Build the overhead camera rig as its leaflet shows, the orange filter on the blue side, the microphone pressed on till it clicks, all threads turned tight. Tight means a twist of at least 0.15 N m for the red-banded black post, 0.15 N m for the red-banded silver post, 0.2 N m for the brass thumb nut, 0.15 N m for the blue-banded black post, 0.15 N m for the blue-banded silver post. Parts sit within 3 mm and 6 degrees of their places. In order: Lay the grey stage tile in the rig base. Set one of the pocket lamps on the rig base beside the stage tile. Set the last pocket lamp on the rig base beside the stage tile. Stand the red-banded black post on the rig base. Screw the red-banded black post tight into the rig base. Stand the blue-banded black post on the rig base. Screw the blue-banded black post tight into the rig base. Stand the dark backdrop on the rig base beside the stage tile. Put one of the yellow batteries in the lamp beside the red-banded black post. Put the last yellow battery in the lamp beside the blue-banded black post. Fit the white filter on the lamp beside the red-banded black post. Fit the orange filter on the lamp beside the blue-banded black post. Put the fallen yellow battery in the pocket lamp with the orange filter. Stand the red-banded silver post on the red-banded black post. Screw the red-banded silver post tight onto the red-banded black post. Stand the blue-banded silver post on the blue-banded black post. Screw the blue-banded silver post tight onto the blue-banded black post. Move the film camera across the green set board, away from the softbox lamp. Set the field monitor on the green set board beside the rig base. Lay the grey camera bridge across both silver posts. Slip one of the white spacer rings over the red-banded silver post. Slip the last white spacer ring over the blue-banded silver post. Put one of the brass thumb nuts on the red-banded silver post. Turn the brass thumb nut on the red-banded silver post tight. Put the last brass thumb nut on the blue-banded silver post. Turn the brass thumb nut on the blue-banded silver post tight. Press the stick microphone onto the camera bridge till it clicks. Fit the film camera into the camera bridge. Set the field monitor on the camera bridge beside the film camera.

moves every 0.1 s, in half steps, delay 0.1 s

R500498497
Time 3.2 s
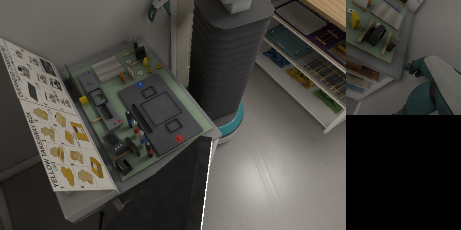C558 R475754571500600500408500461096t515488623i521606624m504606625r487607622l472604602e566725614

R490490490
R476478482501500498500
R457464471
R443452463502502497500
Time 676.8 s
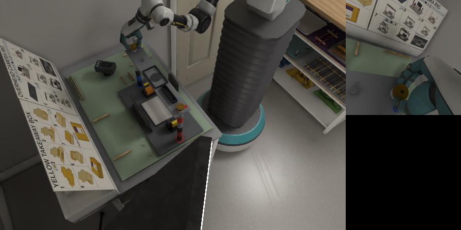C558 R448713468500600499400500497024t515528624i523566625m506567625r490542556l478542551e525711509

R504496501503602500500t501511497i500497499m500494498
R503496502502570501500t500507499i500498500m500496499
R503496502500508500500t500501500i500499500m500499500
R503496502500448500500t500498500i500501500m500501500r500499500
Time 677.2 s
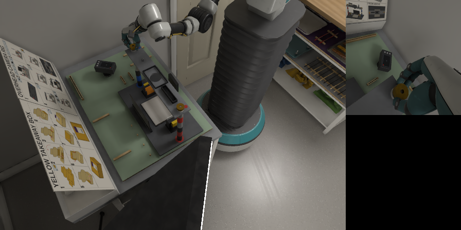C558 R448713468500600500416500555024t515527624i524566625m507567625r490543556l478542551e525701499

R503496502500404500500t500497500i500504500m500503500
R504496501500386500500m500503500
R503496500499380502500
R503496500499380502500t500499500r500499502l500499502
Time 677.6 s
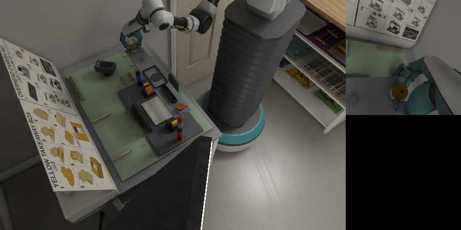C558 R449713468501600500400501493031t515524625i524570625m507570625r490542556l478542550e526709506

R503496500499380502500r500499504l501498505
R503496500500380500500l500499504
R504496498498382499500i500501500r500499506l501499506
R506494499498380499500
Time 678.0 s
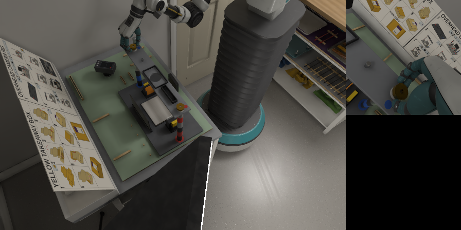C558 R448713468500600501437501422032t515524625i524570625m507570625r490541560l478540555e516712521

R504494501498380499500r500499505l501499503
R504494501498386499500t500505500i500496500m500495500l500500502
R503494500497412498500
R504494498497448498500i500496500
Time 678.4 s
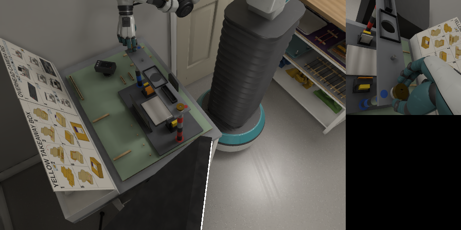C558 R449713468500600501512501401028t516525625i524569625m507568625r490540566l479539559e504702528

R504496501497490500500t499504499i499500500m500499499
R504496501500528500500t499509497i499499499m500497498r500500498l500500498
R503498502502572501500t499514496i499497499m500495498r500500497l501500497
R503496500500604500500i500496499r500500497
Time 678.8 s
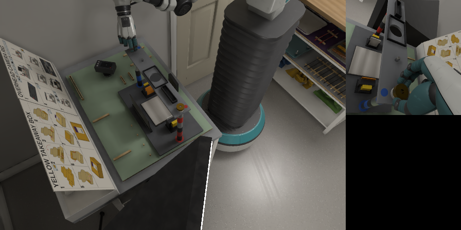C558 R448713468500600500512500401025t515527624i523567625m507568625r490540565l478539559e503699527

R504496498500618500500t500510497m499494498r500500497l501501497
R504496498500620500500t501511497m499493498r500500497
R501496498500618500500i499496499r500500497l500500498
R501496498502618501500r500500497l500500498
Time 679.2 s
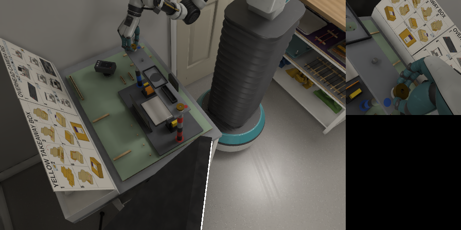C558 R449713468500600500437500422024t515528624i524566625m506568625r490540561l479540555e513710526

R503496500503620500500l500500498
R503496500503620500500t500512497r500501498l500501498
R502496501503622500500
R503496502503620500500
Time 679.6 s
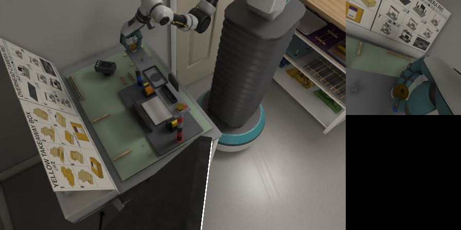C558 R448713468500600499400500493024t516528624i523566625m506567625r490540558l479541553e524711510

R504496501502606501500t500510498i500497500m500494498r500501498l500501498
R504494501502580501500t500506499i500499500m500496499r500501499l500501499
R504494501502522501500t500502500m500499500l500500501
R503496502500460500500t500499500i500501500m500501500r500499501l500499501
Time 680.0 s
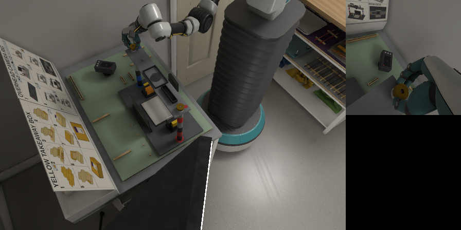C558 R448713467500600500416500555025t515527624i523567625m506568625r490541557l478542551e525702499

R503496502500412500500t500497500i500503500m500503500
R503496502500388500500
R504496501500380500500i500501500
R503496500500378500500r500500502l501500502
